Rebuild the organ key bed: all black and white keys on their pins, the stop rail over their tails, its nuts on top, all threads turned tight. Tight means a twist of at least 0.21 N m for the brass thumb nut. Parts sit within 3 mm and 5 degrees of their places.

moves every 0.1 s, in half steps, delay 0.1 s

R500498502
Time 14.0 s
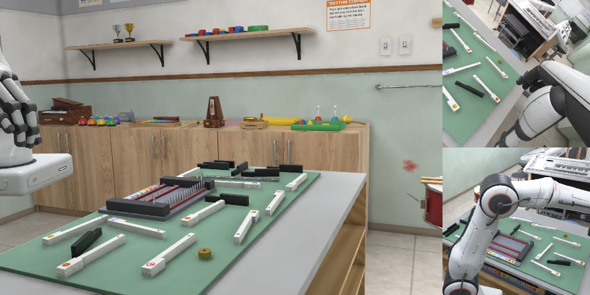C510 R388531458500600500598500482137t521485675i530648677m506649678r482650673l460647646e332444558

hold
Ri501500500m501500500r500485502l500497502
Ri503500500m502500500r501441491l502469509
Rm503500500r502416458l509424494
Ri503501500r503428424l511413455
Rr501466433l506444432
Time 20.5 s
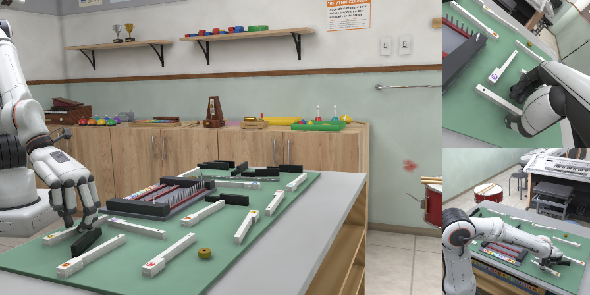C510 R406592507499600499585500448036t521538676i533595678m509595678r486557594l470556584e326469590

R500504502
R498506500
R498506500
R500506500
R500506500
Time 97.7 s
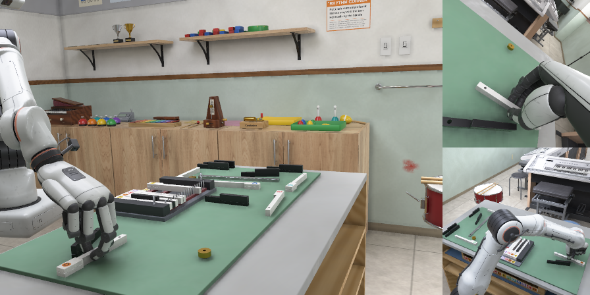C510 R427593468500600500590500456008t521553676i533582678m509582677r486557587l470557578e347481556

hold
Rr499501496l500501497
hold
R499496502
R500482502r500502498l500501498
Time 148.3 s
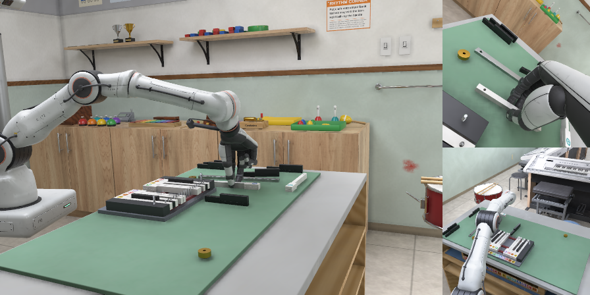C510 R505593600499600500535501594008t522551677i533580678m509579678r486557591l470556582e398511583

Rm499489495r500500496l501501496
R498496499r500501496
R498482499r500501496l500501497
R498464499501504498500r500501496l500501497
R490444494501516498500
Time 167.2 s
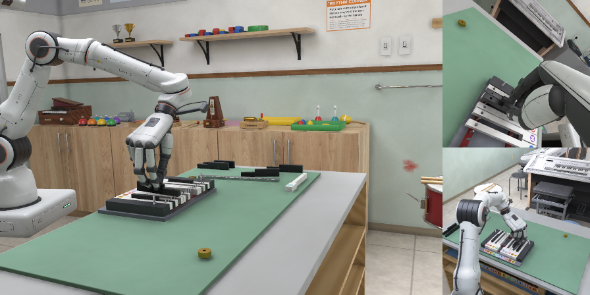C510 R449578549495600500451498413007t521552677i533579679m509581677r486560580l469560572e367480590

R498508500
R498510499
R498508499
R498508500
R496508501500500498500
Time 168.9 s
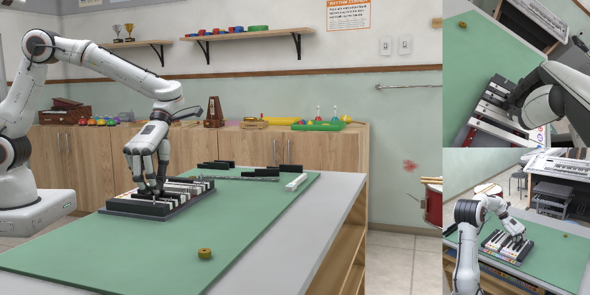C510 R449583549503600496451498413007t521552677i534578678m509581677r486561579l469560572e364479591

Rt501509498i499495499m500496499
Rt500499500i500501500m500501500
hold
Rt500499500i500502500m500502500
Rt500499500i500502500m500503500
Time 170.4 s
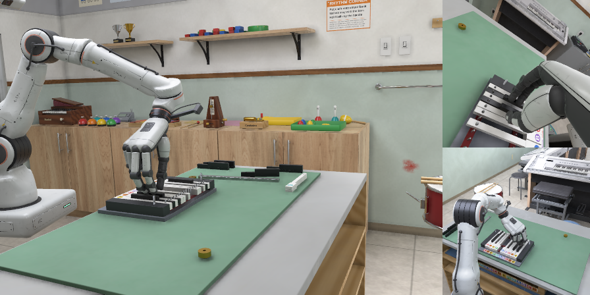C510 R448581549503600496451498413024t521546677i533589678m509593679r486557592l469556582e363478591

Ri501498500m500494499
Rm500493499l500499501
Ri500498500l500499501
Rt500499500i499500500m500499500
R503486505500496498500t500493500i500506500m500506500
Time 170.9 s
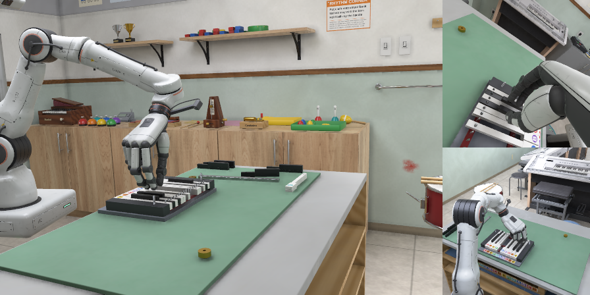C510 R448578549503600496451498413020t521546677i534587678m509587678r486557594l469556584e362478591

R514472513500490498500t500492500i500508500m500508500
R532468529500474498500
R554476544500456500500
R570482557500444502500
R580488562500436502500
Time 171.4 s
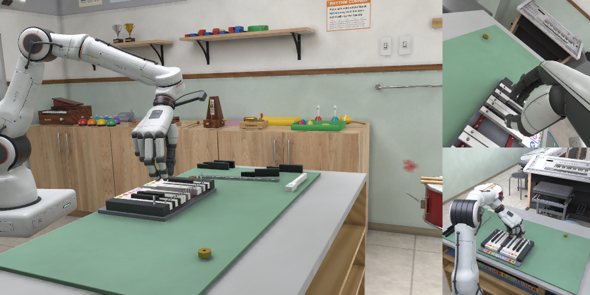C510 R458573557504600497473498404036t521538677i534595678m509595678r486557594l469555584e360477593

R585490567500432500500
R587492567500432498500
R587492567500432498500
R585494567500432498500
R585494567501432498500
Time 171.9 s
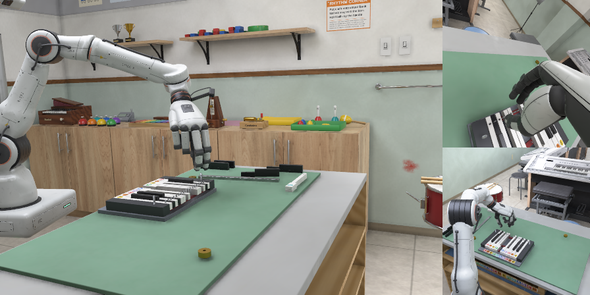C510 R481571575502600499535498406036t521538677i534595678m509595678r486557594l469555584e363479597

R587494567502432500500
R587492567501432498500
R587494567501432498500
R582494564501436498500
R577494559501440496500
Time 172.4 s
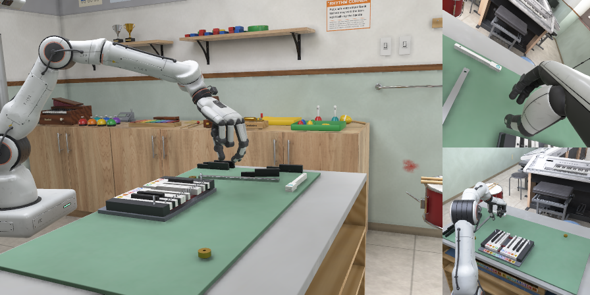C510 R505570593500600499584500445036t521538677i534595678m509595678r486557594l469555584e372483598

R564496548501450496500
R548496535501462496500
R530498521503476497500
hold
hold
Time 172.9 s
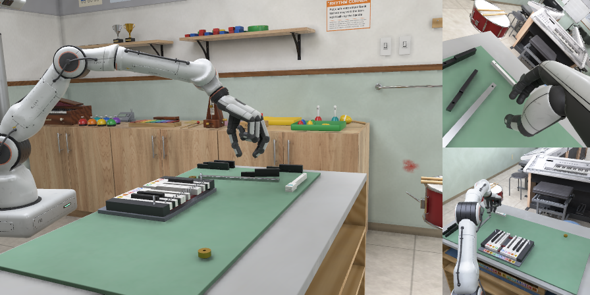C510 R518570604500600498598500479036t521538677i534595678m509595678r486557594l469555584e382491598

hold
hold
hold
hold
R497496497
hold
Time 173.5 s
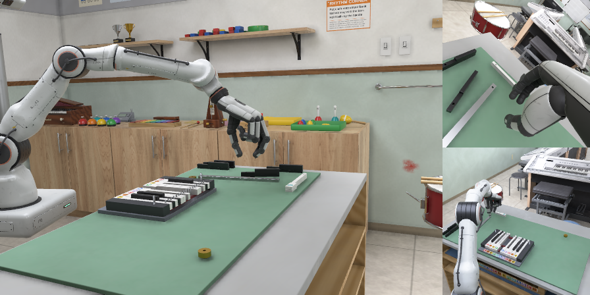C510 R518570603501600500598499478036t521538677i534595678m509595678r486557594l469555584e382491598

hold
hold
B501501499
B503508495
B508518489
R501500502 B514530482
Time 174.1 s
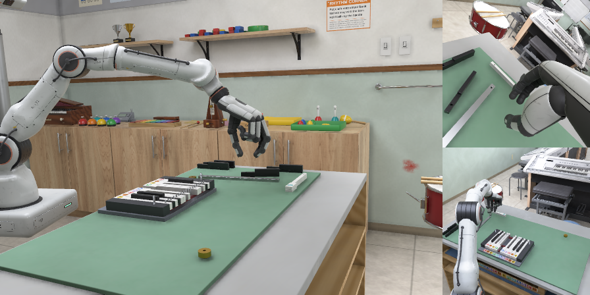C510 R519569602501600500597499477036t521538677i534595678m509595678r486557594l469555584e382491599

B519540477
B523548472
B525553468
B527557465
B528558464
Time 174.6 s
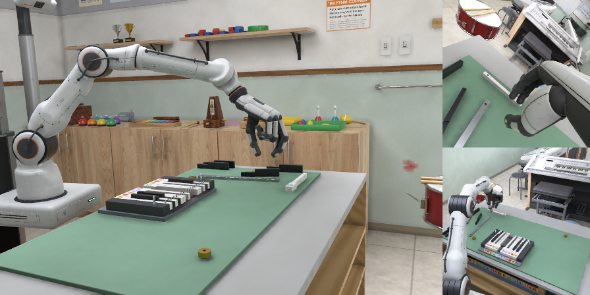C510 R536570603501600500595499468036t521538677i534595678m509595678r486557594l469555584e397491611

B528556466
B525552468
B522547471
B518539476
B513529483
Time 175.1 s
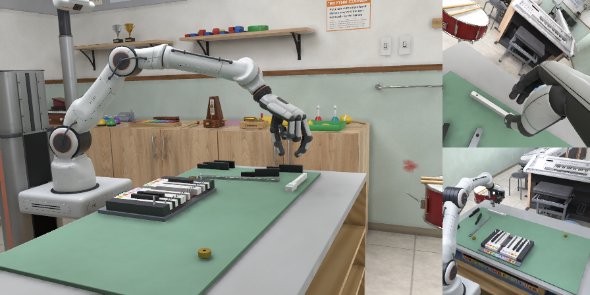C510 R554570600501600499590499456036t521538677i534595678m509595678r486557594l469555584e418491626

B508518489
hold
hold
R497500499t500503500i500499500m500499500 B500500500
R498516501t500507500i500494500m500495500
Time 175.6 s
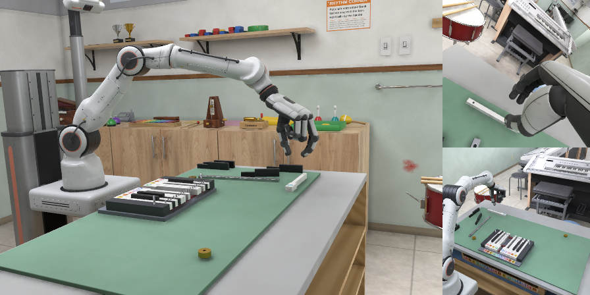C510 R558570599501600500589499454036t521538677i534595678m509595678r486557594l469555584e425491629

R497538502
R496560500t500506500i500494500m500494500
R495574498t500505500i500494500m500494500
R497574499t500505500i500494500m500494500
R497560499t500505500i500494500m500494500
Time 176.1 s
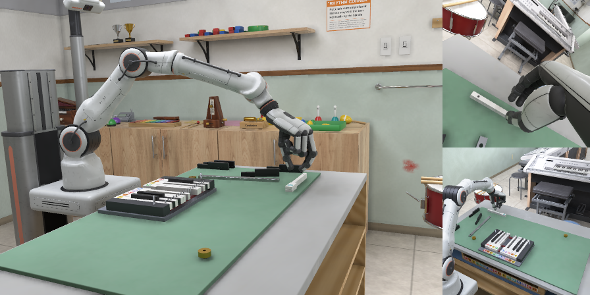C510 R558584599500600499589499454018t521547677i534586678m509587678r486557594l469555584e427492629

R497538499t500506500i500494500m500494500
R497524499t500506500i500494500m500494500
R497508499t500506500i500494500m500494500
Rt501505498i500497499m500498499
Rt501513495i499494497m500496497r500500497l501500497
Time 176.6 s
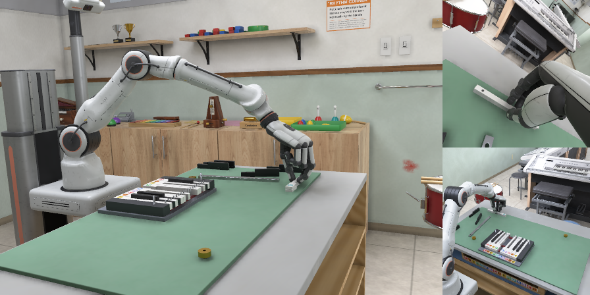C510 R558591599501600499589499454007t521552678i534580679m509580679r486557594l469555584e429494629

Rt502520492i498491496m499492495r500500496l501501496
Rt502522492i497490496r500500496
Rt502521493r500500496l501501496
Rr500500496
Rr500500496l501501497
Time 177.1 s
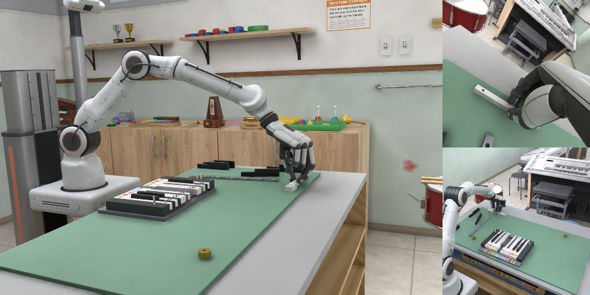C510 R558592600501600499589499454005t521553676i533580678m508580678r486557588l470557579e429494629

Rr500501496l500501497
hold
R497500499t503520493r500501496l500501497
R495488498
R492472498500502500500r499501497l500501497
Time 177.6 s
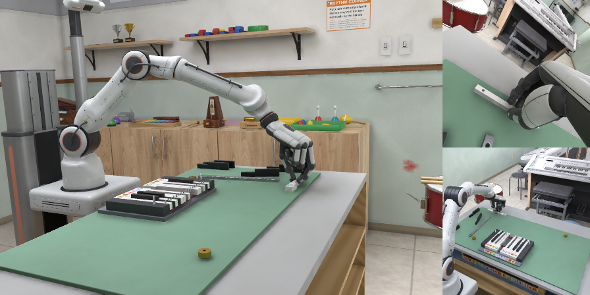C510 R558592600501600499589499454005t521553676i533580678m508580678r486558583l470558575e429494629

R470456491500512500500t501513495i499493497r499502498
R446450485500522500500t501509497m500495498
R416454476502534499500i499495498r500502499
R394468470502542499500t501511496m500494497
R383480467501548502500i499494498
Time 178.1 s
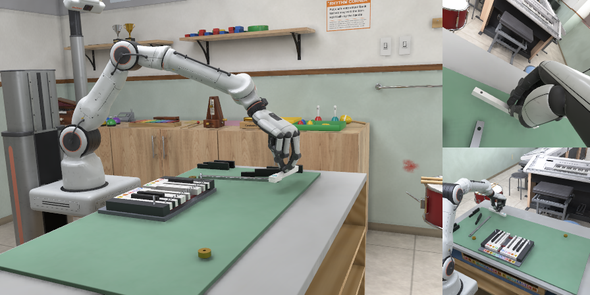C510 R544581596502600500578498437000t522562674i533575677m508577677r486560580l469559572e419486630

R381486468499548503500
R381490468499550503500t502511496r499501499
R381492468499550503500
R381494468499550503500
R380494466499548503500
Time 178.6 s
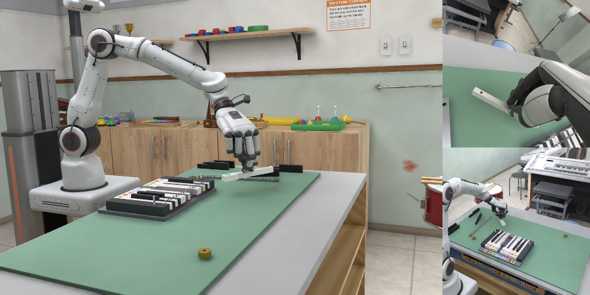C510 R513579587504600500542498409000t522562674i533575677m508577677r485561580l469559572e400475634

R381494468499548503500
R380496466500550504500
R381496468502550503500
R381496468499550503500
R380498466499550503500
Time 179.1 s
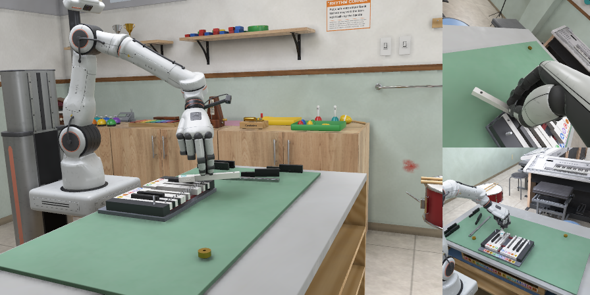C510 R481577578504600499498499400000t522562674i533575677m508577677r485561580l469559572e385471636

R384500468499548503500
R398500472499544503500
R418500477499536503500
R443504484500524504500
R465508490500514504500
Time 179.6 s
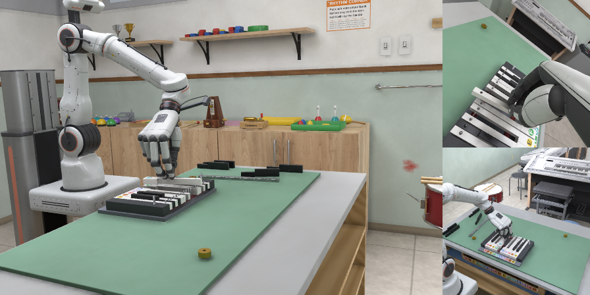C510 R455578570504600497460498408000t522562674i533575677m508577677r485561580l469559572e374470638

R484506495499508503500
hold
hold
hold
hold
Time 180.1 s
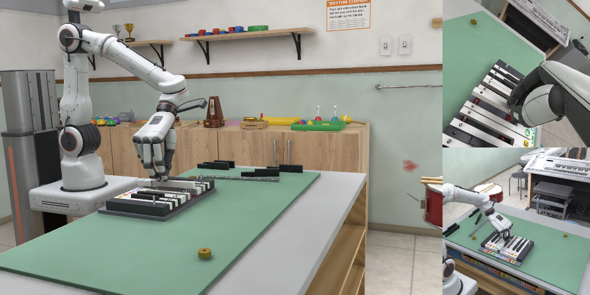C510 R452579570503600496456498410000t522562674i533575677m508577677r485561580l469559572e374470638

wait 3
R499498503498500501500
R500498504497502502500
R500498504493504504500
R500498504493504504500
R499500503495502503500
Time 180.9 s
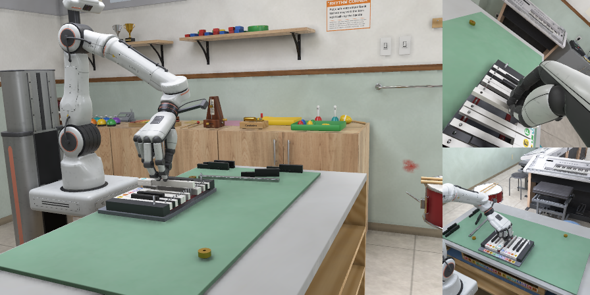C510 R452578570501600493455494411000t522562674i533575677m508577677r485561580l469559572e375470638

R498504501
R498506501
R498506501
hold
hold
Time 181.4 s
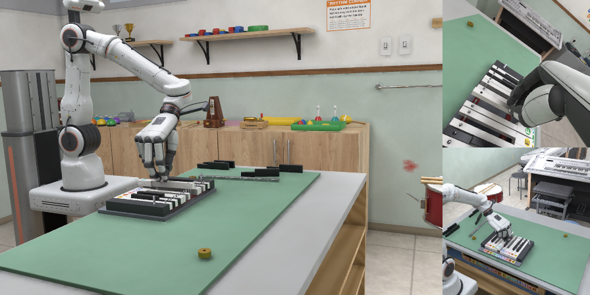C510 R452580571499600491454491412000t522562674i533575677m508577677r485561580l469559572e377470637

hold
R499500498
R499502498499502498500
R499504498
R500506500
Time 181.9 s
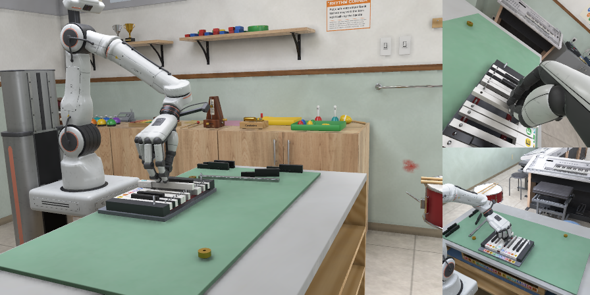C510 R452580570500600490453492412000t522562674i533575677m508577677r485561580l469559572e377470637

R498506501
R498508501
R497508499
R497508499
R500508500
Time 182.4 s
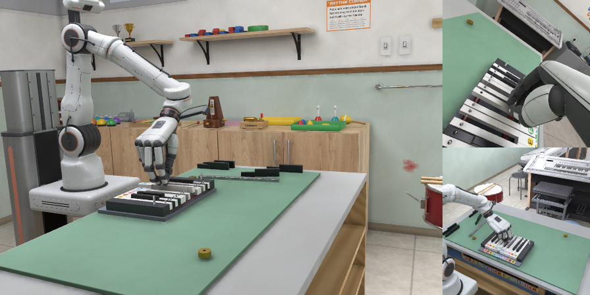C510 R452582570500600490453491412000t522562674i533575677m508577677r485561580l469559572e378470637

R500508500
R500508500
R498508501
R498508501
R499506498
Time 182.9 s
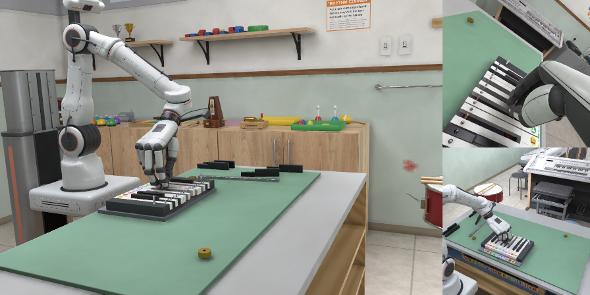C510 R452585570500600490453491412000t522562674i533575677m508577677r485561580l469559572e379470637

R499504498
R498498501
R498498501
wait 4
Rt501509496i499496498m500495497r500500501l500500501
Rt500500499i500502500m500501499r500498506l501498503
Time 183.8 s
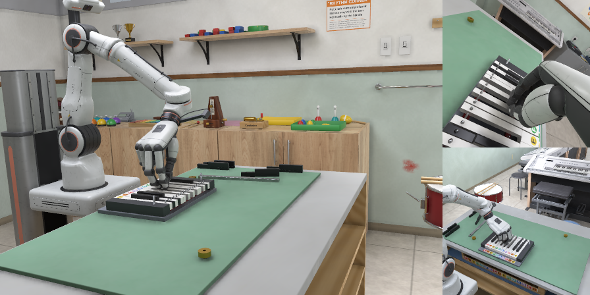C510 R452585570500600490453491412000t522562674i533575677m508577677r485561580l469559572e379470637

Rt500489502i501509501m500507501r500496512l501498506
Rt499485503i501511502m500510502r500498507l501497510
hold
Rr500500503l501499505
Rt500493501i500502500r500500503l501500503
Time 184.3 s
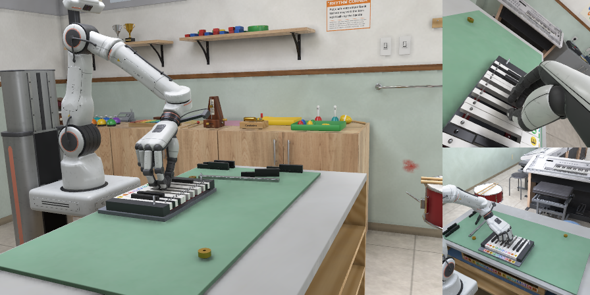C510 R452585570500600490453491412012t521552676i534585678m509586678r486558589l469556582e379470637

Rt500493501i500502500r500500503
Rt500492502i500503500r500500502
Rt500491502r500499502
R500498500t500490502
R501494502
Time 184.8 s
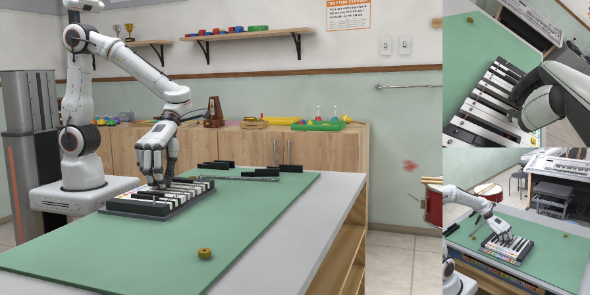C510 R452585570500600490453491412016t522550676i534587678m509587678r486557593l470555585e379470637

R501486502t499490502i500499500
R499474503t499491502
R498474501t499499500
Rt500504499
Rt500506499
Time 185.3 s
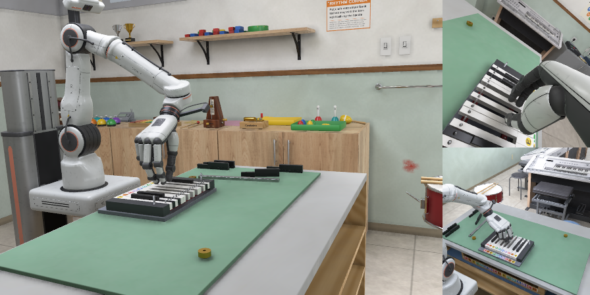C510 R452580571500600490453492412025t521541677i534587678m509587678r486557594l470555585e377470637

R500500500
hold
R504490503t500494500i500506500m500506500
R509476509500498500500t500492500i500508500m500508500
R528472521502496499500
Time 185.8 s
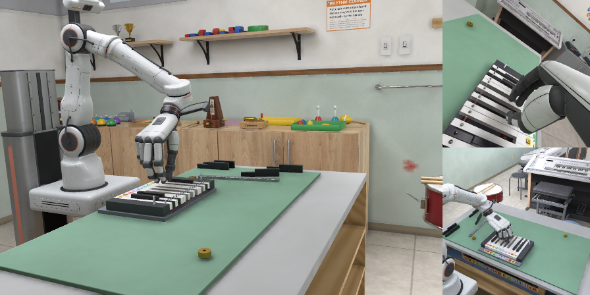C510 R453579571500600490453491412025t521543677i534589678m509590678r486557594l470555585e377470637

R552478540503494501500i500504500
R570490555503490501500
R583494563503488501500
R588496568504488500500
R589498569506488499500
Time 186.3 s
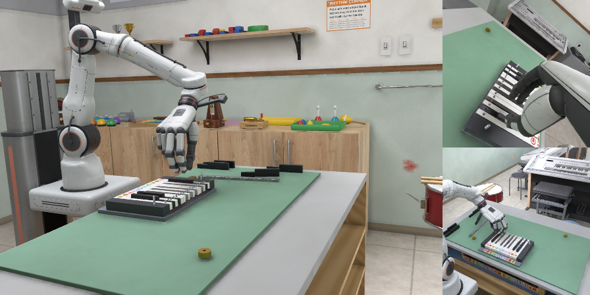C510 R470575584500600492461492408036t521538677i534595678m509595678r486557594l470555585e384471637

R589500569506488499500
R591500568504488500500
R591500568503488498500
R591500568505486497500
R590500567506486499500
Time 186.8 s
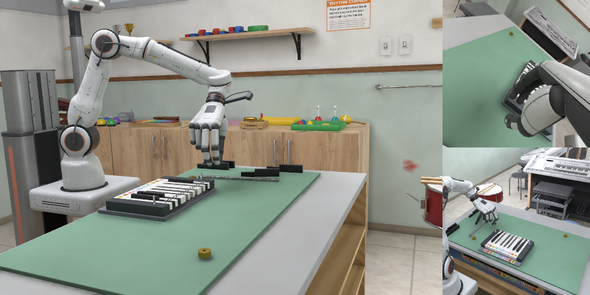C510 R494575603500600495470495405036t521538677i534595678m509595678r486557594l470555585e401475640

R589500565506488499500
R590500567503488498500
R588500568503488498500
R587500566505488497500
R582500562505488497500
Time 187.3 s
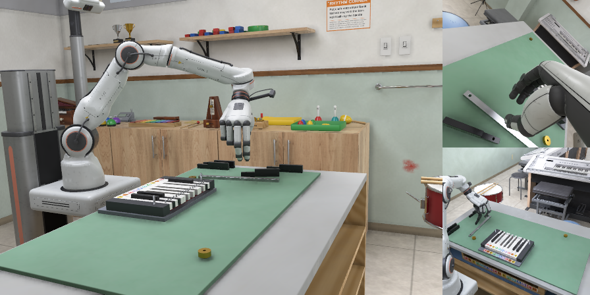C510 R519575622499600498481498402036t521538677i534595678m509595678r486557594l470555585e419485645

R568498552503490498500
R551498538503492498500
R533498523
R514498508
R502496499501498497500
